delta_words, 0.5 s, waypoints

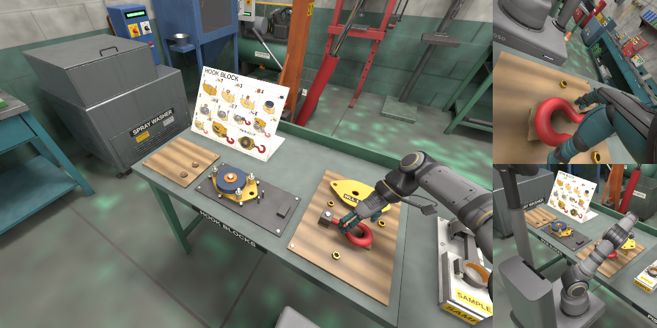R 322 542 309, 6 100 1, -96 7 -26, 81, tips 12 -10 103, 18 88 105, 3 89 105. Base. Camera 589, 0 70 72, 100 0 0

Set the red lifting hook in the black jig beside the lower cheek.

R right 1 down 22t500500500i500500500m500500500 B500500500
